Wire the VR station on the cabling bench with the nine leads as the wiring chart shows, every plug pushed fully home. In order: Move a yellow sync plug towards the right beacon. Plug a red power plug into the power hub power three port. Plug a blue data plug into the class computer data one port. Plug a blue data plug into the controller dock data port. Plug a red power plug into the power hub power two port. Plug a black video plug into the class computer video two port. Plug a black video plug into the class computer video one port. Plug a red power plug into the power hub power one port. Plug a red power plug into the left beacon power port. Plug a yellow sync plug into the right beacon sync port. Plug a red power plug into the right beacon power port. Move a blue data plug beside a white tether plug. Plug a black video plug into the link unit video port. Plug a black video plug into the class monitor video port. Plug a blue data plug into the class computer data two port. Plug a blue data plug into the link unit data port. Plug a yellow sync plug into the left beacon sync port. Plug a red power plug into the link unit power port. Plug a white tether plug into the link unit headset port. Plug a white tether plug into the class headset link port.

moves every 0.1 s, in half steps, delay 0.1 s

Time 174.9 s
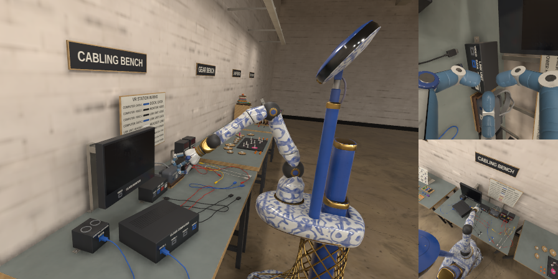C514 R462615572422563503454440566024t500480633i517510632m483510633e580534578

R506486411563398513500
R528500408567390512500
R553516412570384509500
R576532423572380505500
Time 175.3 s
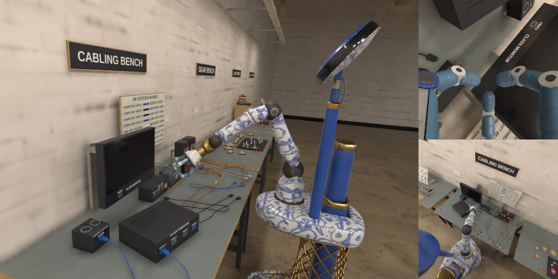C514 R466614552427562472440422483024t500480633i517510632m483510633e582534577

R596548446571376501500
R613558476570376497500
R624560507567378491500
R627556537563382484500
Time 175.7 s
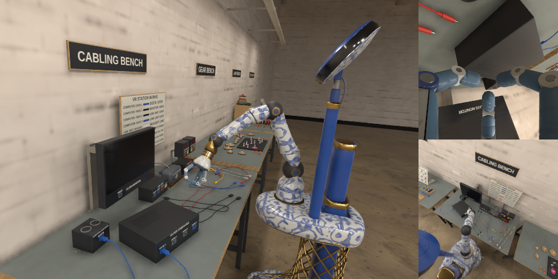C514 R489625542462582457496452412024t500480633i517510632m483510633e583533576

R622548568561386478500e499500490
R614534591555394472500
R602514605551404467500
R586498611549414464500
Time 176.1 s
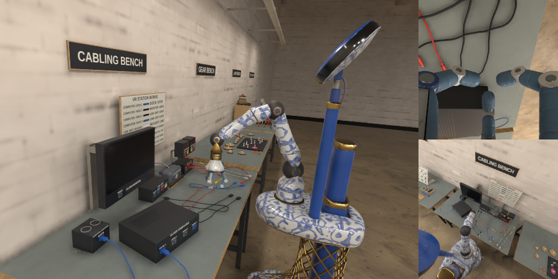C514 R517635559503598483565485425024t500480633i517510632m483510633e585532575

R571484609546426464500
R554474599540438464500
R542468589536450465500
R529466574530462470500
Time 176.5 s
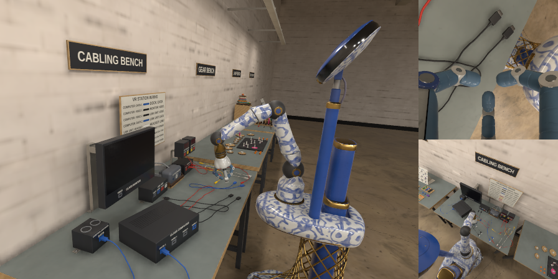C514 R532631584527594522591482464024t500480633i517510632m483510633e586532575

R520470555522472477500
R514478536516480485500
R506488519510490491500
hold
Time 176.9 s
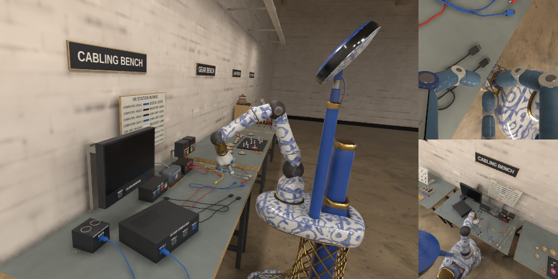C514 R536625595533585541594474479024t500480633i517510632m483510633e586532575

hold
hold
R500502500
R500520500
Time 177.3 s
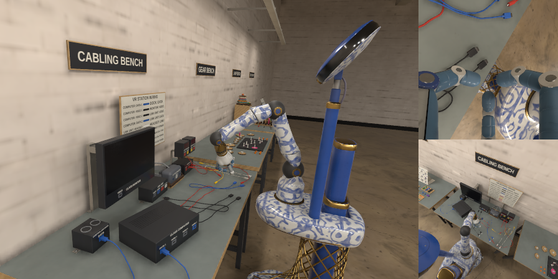C514 R536625595534584542594473479024t500480633i517510632m483510633e585532574

R499542499
R497560497
R497574497
R497580494
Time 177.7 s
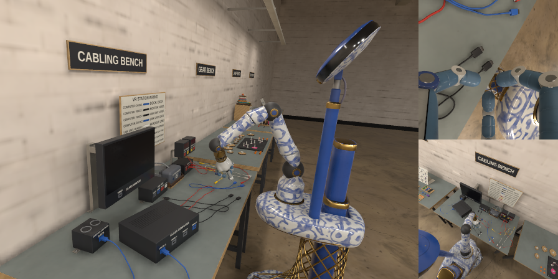C514 R535635595535584543594472478024t500480633i517510632m483510633e581534574

R497578494e458526489
R499570499e462524488
R501558501
R504544504
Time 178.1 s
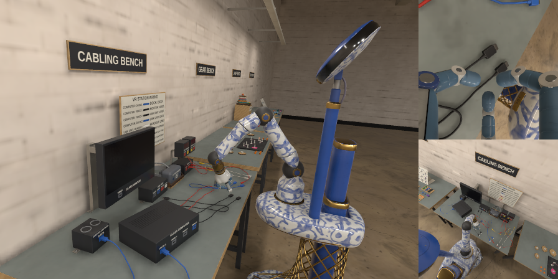C514 R535652594535583543594472478024t500480633i517510632m483510633e571540572

R505530506
R504514504
hold
hold
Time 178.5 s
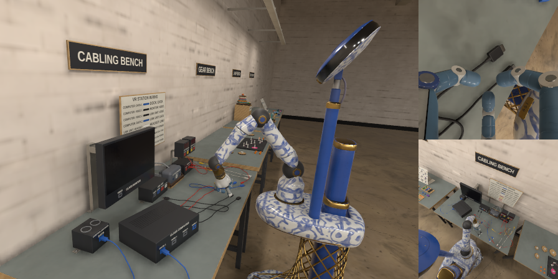C514 R536657595534584542594473478024t500480633i517510632m483510633e567543572

hold
R505506509
R510514520
R514518530500502500500
R517522533500504500500
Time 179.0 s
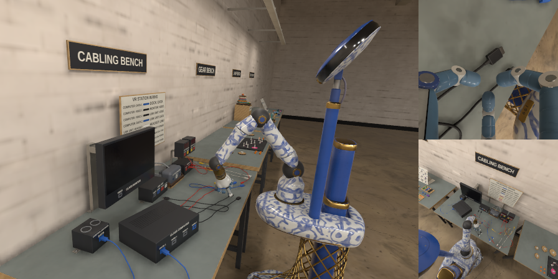C514 R537659598534584542594473478024t500480633i517510632m483510633e567543573

R515524529
R512522522500502500500
R508520512500502500500
R501518504
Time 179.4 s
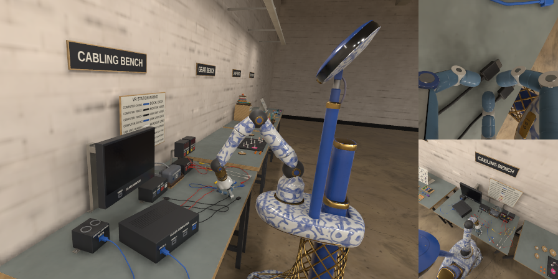C514 R540664604536584542593472476024t500480633i517510632m483510633e564545576

R500516500
R500516500
R500514500
R500510500
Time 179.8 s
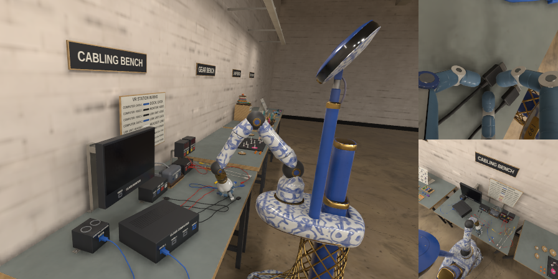C514 R540668604535584542593473476023t500481632i517510632m483510633e562547576

R500510500
Rt500498501
Rm498498500
Rt500497502m498498501
Rt500501502i498499500m501497501
R501506499t500504501i496498500m503496500
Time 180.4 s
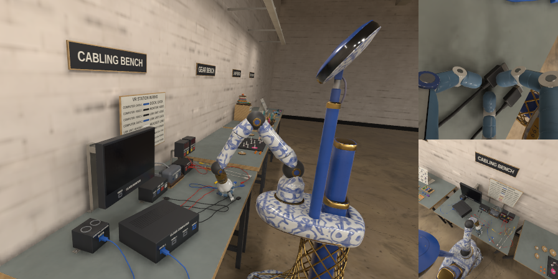C514 R540668604534584541593474475023t500482631i517510632m484511632e562547576

R501502499m503496500
Rt500504500i496498500m503496500
R503502500t500504500i496497500m503497500
Ri496497500m504497500
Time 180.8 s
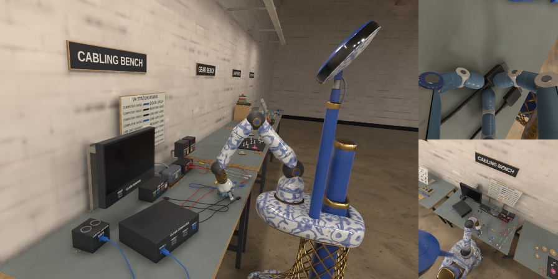C514 R540668604535584541593473476014t500486632i514508632m487508632e562547576

Rt500504500i496497500m504497500
Rt500504500i496498500m504497500
Rt500499500i499500500m504497500
R501494501t500501499i497498498m502499498
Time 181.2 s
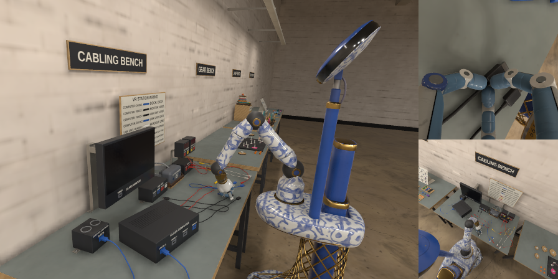C514 R540668604535584541593473476006t500489633i510506633m491505633e562547576

R501488501t500503497i494497496m505498496
R500478500t500504497i495497496m504498495
R500472500t500504498m505497496
R500474500i498499499m503497497
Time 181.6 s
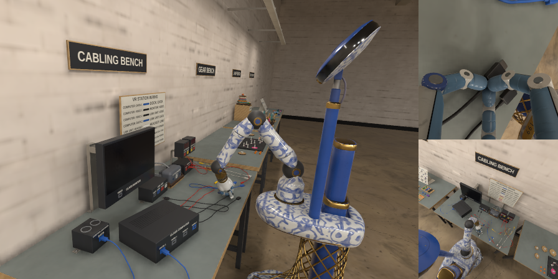C514 R540665604535584541593473476002t500490632i506504630m492506632e565544576

R500478500m504496497
R500486500
Ri498499499
Rt500504498m505496496
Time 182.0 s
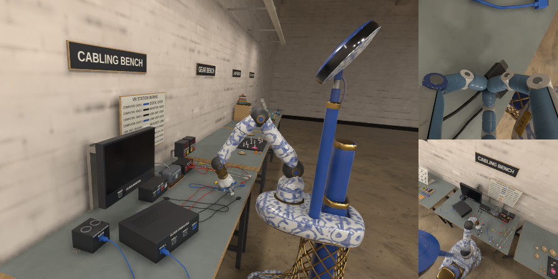C514 R540661604535584541593473476002t500490632i506503630m492506632e567543576

hold
R500498500500502500500t500506496i495497497m507495494
R499482499500506500500t500509494i491495494m511492491
R497466494500510500500i491495493m512492490
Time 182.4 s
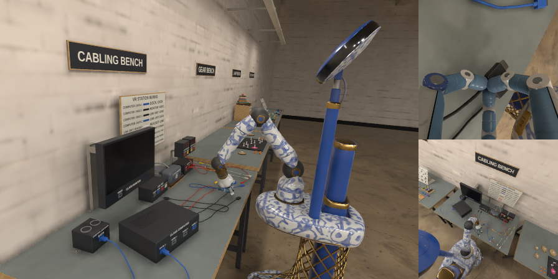C514 R540661604536584541593473475002t500490632i506503630m492506632e567543576

R495464486500522500500t500510493i491495493m513491489
R493472477501532499500i490494492m514491488
R492480473501538499500t500511492i489494492m514490488
R489482470500538500500i489493491m515490487
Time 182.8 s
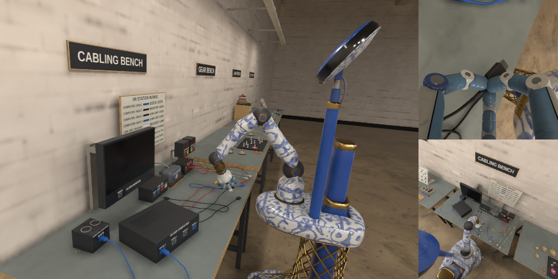C514 R539654601541584536588473461001t500491632i505503630m492506633e569541577

R489482470499538499500t500512491i488493490m516489486
R489484470500538497500t500513490i487493489m516489485
R489486470501538499500m517489484e489510494
R490488468500538500500t500514490i486492488
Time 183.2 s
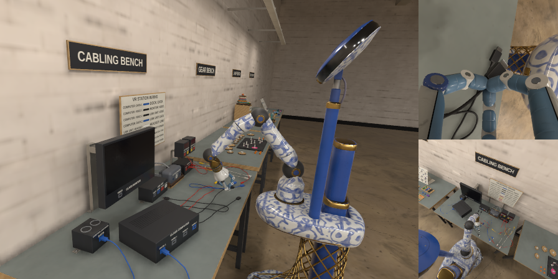C514 R537650594550583522573473437001t500491633i505503630m492506633e566543577

R490490468499538499500t500514489i485492487m518488483
R490492468499538499500t500515489m519487482
R489492467499538499500t500515488i484491486m520487481
R489492467500538500500t500516487i483490485m520487480
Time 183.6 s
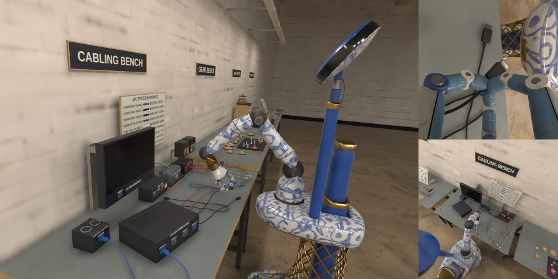C514 R535648586555583507552473419000t500491633i505503630m492506633e564545576

R489494467500538500500t500517487i483490484m521486479
R491496465499538499500t500517486i482490483m521486478
R491496465499536499500t500518485i481489482m522486477
R489496467500538500500i481489481m523485476
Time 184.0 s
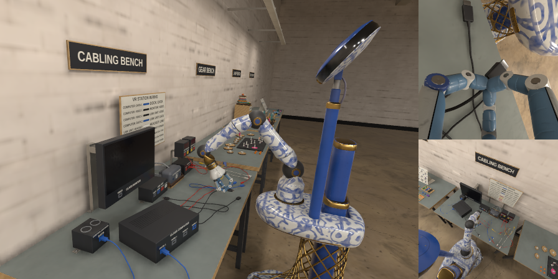C514 R533646577555583489523473407000t500491633i505503630m493506634e563546577

R492496467499538501500
R492496467497538500500t500519484i480488480m524484475
R491496465499538499500t500519483i479488479m524484474
R491498465500538500500t500520483i479488478m525484473
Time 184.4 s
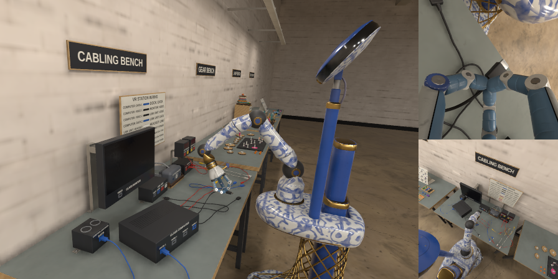C514 R531645570551583476499472404000t500491633i505503631m493506634e564545578

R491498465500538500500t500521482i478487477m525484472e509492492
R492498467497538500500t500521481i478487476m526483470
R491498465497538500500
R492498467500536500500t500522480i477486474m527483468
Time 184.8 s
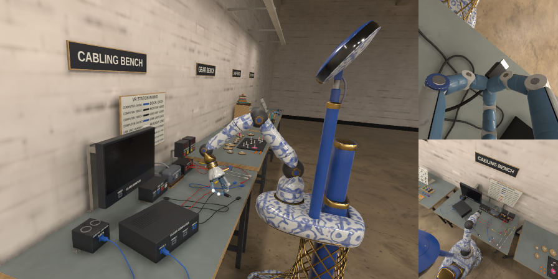C514 R528645562542582462471472408000t500491634i505503631m493506634e566544577

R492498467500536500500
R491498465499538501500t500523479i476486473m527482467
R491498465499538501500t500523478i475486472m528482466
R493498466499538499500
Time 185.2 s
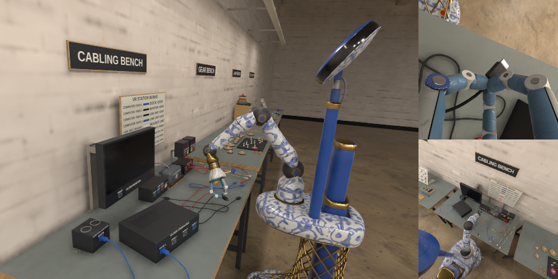C514 R526645554530582452447472420000t500492634i505503631m493506634e569541576

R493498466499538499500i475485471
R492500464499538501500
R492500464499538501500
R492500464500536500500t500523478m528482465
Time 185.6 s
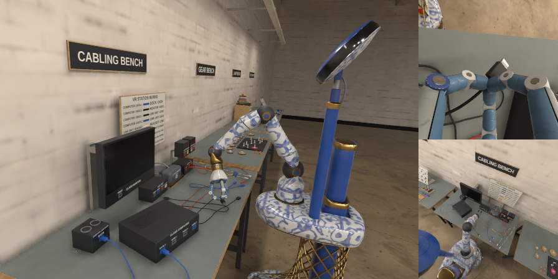C514 R524645545515582444426472439000t500492634i505503631m493506634e574538575

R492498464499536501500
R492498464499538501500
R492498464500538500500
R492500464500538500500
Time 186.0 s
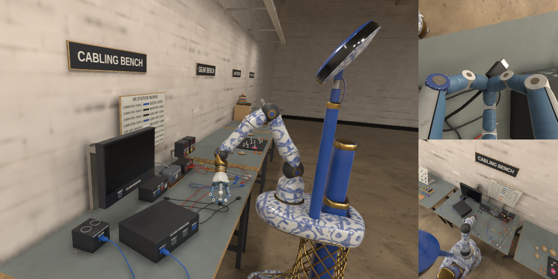C514 R522645537499581442412472463000t500492634i505503631m493506634e579535573

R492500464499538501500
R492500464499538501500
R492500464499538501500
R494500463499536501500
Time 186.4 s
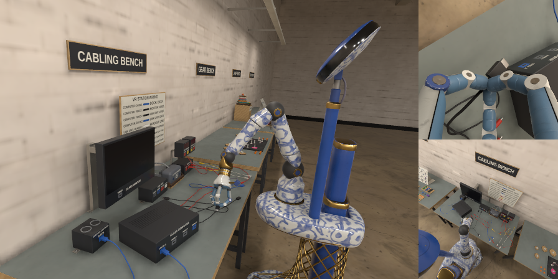C514 R519645529482581445404472490000t500492634i505503631m493506634e584533570

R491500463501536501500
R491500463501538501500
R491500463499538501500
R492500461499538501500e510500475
